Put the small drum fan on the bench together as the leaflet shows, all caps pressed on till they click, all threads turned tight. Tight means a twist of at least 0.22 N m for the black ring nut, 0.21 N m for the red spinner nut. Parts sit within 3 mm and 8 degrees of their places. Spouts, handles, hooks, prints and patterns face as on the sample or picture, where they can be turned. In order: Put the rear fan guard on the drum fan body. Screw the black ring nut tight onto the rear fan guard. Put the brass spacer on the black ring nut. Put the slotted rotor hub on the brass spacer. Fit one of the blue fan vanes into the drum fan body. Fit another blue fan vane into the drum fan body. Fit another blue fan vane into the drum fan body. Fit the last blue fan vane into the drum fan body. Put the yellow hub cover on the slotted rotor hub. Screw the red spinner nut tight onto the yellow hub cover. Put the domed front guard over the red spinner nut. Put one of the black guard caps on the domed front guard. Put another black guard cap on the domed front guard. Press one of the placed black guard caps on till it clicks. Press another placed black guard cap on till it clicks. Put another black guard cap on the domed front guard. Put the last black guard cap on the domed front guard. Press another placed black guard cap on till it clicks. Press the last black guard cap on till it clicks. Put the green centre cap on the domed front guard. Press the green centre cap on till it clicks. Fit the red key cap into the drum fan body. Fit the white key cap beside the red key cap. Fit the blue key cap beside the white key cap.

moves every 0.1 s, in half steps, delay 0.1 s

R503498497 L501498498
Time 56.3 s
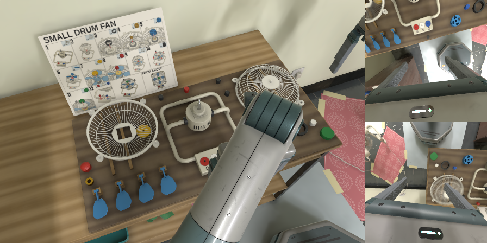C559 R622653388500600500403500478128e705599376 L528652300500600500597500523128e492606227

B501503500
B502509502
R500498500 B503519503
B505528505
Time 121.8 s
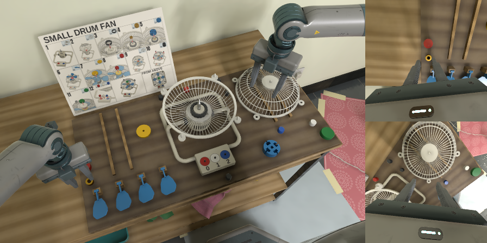C559 R560679386500600500582500443069e645608375 L414701315500600500587500549038e403598239

L457498402
L473498391e494594368
L497500387e501632366
L512502390
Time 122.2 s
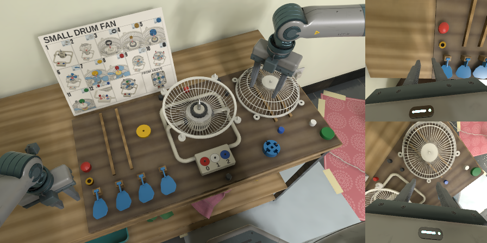C559 R560678386500600500582500443069e645608375 L408701298500600501587499549038e402609218

L518502407
L517500428e523602436
L510498458
hold
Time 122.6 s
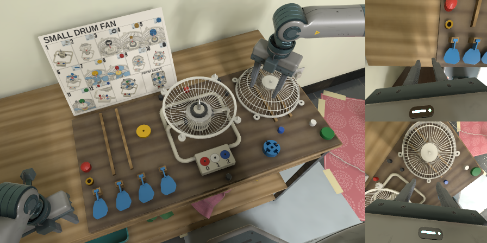C559 R560678386500600500582500443069e645608375 L410701283500600501587499549038e406636198

L502496493
hold
hold
hold
Le499504504
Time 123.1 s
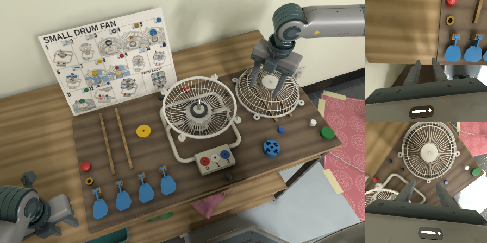C559 R560679386500600500582500443069e645608375 L411701282500600500587500549038e407638197

Le501518504
Le502526508
Le503532505
Le504538509
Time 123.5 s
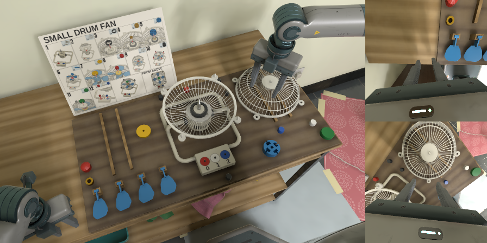C559 R560678386500600500582500443069e645608375 L411701282500600500587500549038e407641197

Le506546509
Le507550513
Le510556514
Le511558520
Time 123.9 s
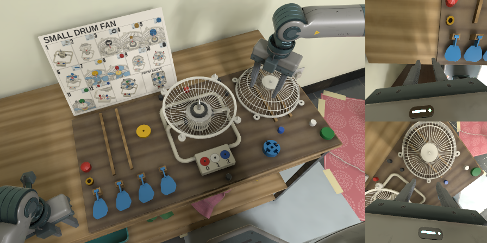C559 R560678386500600500582500443069e645608375 L410701282500600500587500549038e408650198

Le511556520
hold
hold
hold
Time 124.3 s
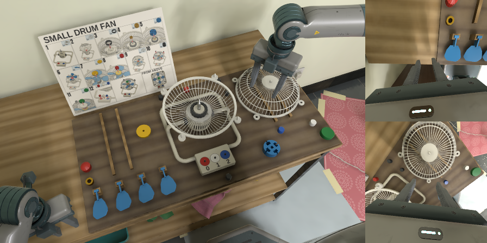C559 R560679386500600500582500443069e645608375 L411701282500600500587500549038e410660201

hold
L500498516e486466512
L499498535e476446529
L497498552e471438540
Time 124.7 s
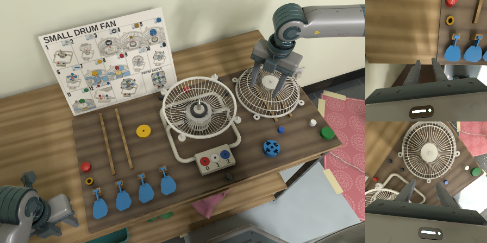C559 R560678386500600500582500443069e645608375 L411701282500600500587500549038e410659201

L496498557e475456549
L494498559e485494557
L496498565502498500500
L501498578
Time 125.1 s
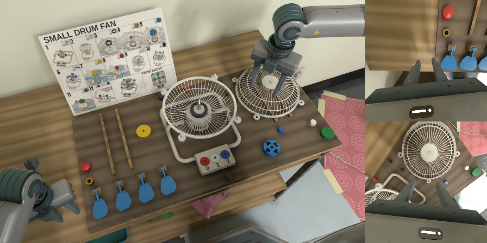C559 R560679386500600500582500443069e645608375 L409701292500600499587500549038e405650209

L510498588
L526496595500500502500e505542612
L542494595e501514603
L546492577e496488583
